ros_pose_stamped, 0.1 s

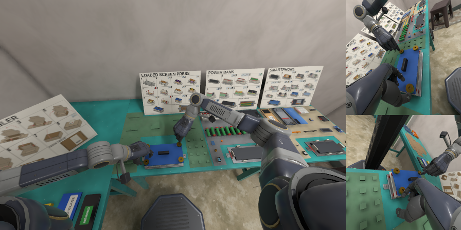R 437 -91 83, 4 3 -100, -72 70 -1, 19, tips 15 21 124, 15 68 125, 7 44 74, -10 40 66, -21 39 59. L 326 109 97, -1 -1 -100, -57 82 0, 21, tips 15 -22 125, 15 -73 125, 6 -43 74, -10 -40 66, -21 -39 60. Base. Camera 112 -9 665, 65 -5 -76, -8 -100 0
right_pose: {position: {x: 0.4366, y: -0.0914, z: 0.0829}, orientation: {x: -0.389, y: 0.921, z: 0.007, w: 0.028}}
right_gripper: {position: 0.0194}
right_thumb: {thumb_x: 0.0147, thumb_y: 0.0215, thumb_z: 0.1244}
right_index: {index_x: 0.0155, index_y: 0.0681, index_z: 0.1250}
right_middle: {middle_x: 0.0066, middle_y: 0.0436, middle_z: 0.0743}
right_ring: {ring_x: -0.0101, ring_y: 0.0400, ring_z: 0.0658}
right_little: {little_x: -0.0211, little_y: 0.0394, little_z: 0.0592}
left_pose: {position: {x: 0.3261, y: 0.1092, z: 0.0965}, orientation: {x: 0.300, y: -0.954, z: 0.001, w: 0.006}}
left_gripper: {position: 0.0215}
left_thumb: {thumb_x: 0.0153, thumb_y: -0.0216, thumb_z: 0.1248}
left_index: {index_x: 0.0155, index_y: -0.0726, index_z: 0.1253}
left_middle: {middle_x: 0.0058, middle_y: -0.0434, middle_z: 0.0740}
left_ring: {ring_x: -0.0098, ring_y: -0.0401, ring_z: 0.0661}
left_little: {little_x: -0.0211, little_y: -0.0390, little_z: 0.0597}
base: {forward: 0.0000, left: 0.0000, turn_left: 0.000}

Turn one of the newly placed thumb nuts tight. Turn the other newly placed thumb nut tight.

right_pose: {position: {x: 0.4321, y: -0.0850, z: 0.0803}, orientation: {x: -0.389, y: 0.921, z: 0.010, w: 0.027}}
right_gripper: {position: 0.0350}
right_index: {index_x: 0.0115, index_y: 0.0997, index_z: 0.1236}
right_middle: {middle_x: 0.0065, middle_y: 0.0436, middle_z: 0.0743}
right_ring: {ring_x: -0.0102, ring_y: 0.0399, ring_z: 0.0658}
right_little: {little_x: -0.0209, little_y: 0.0395, little_z: 0.0589}
left_pose: {position: {x: 0.3259, y: 0.1101, z: 0.0965}, orientation: {x: 0.300, y: -0.954, z: 0.002, w: 0.006}}
left_index: {index_x: 0.0154, index_y: -0.0718, index_z: 0.1253}
left_middle: {middle_x: 0.0062, middle_y: -0.0437, middle_z: 0.0733}
left_ring: {ring_x: -0.0099, ring_y: -0.0400, ring_z: 0.0658}
left_little: {little_x: -0.0207, little_y: -0.0391, little_z: 0.0598}
base: {forward: 0.0000, left: -0.0001, turn_left: 0.000}
